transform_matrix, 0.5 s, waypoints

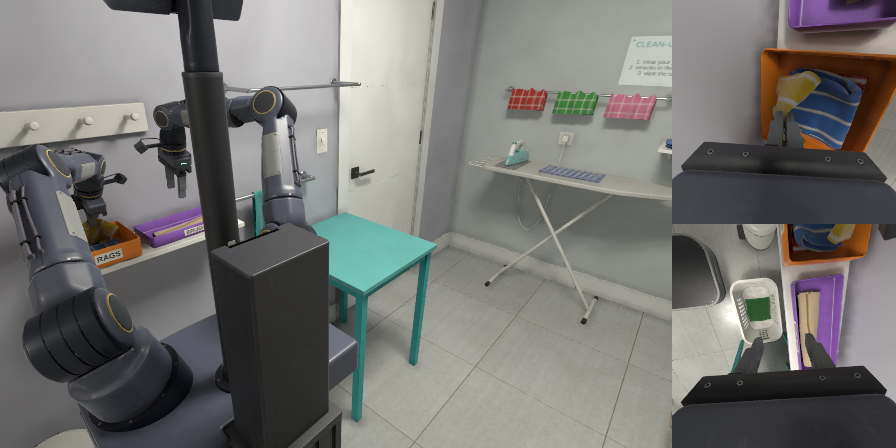R 566 -186 431, 21 0 -98, 98 0 21, 60. L 725 17 338, 49 1 -87, -87 -1 -49, 3. Base. Camera -529 267 796, 63 -66 -40, -72 -69 1
right matrix: -0.001 0.979 0.206 0.566 1.000 0.001 0.000 -0.186 -0.001 0.206 -0.979 0.431; gripper: 0.060
left matrix: 0.007 -0.874 0.486 0.725 -1.000 -0.005 0.005 0.017 -0.002 -0.486 -0.874 0.338; gripper: 0.003
base: 0.000 0.000 0.000

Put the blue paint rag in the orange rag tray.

left matrix: 0.007 -0.922 0.387 0.697 -1.000 -0.007 0.000 0.020 0.002 -0.387 -0.922 0.313; gripper: 0.004
